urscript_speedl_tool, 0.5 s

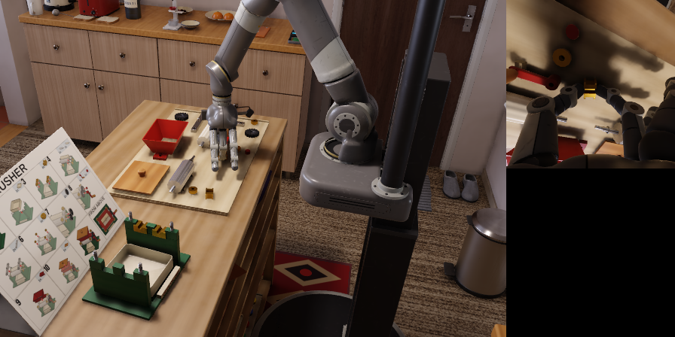R -71 844 1437, 0 100 -5, 13 -5 -99, 18, tips 0 -23 176, 30 124 157, 0 18 178, -30 121 160. Base. Camera 877, 2 53 85, 100 -4 0

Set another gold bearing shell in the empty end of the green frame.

speedl(in_tool([0.000, 0.000, -0.019, 0.00, 0.00, 0.00]), a=5)
rq_move(255)
set_thumb([0.000, 0.040, -0.016])
set_index([0.000, -0.021, 0.018])
set_middle([0.000, -0.058, -0.030])
set_ring([0.000, -0.026, 0.021])
set_base([0.000, 0.000, 0.000])
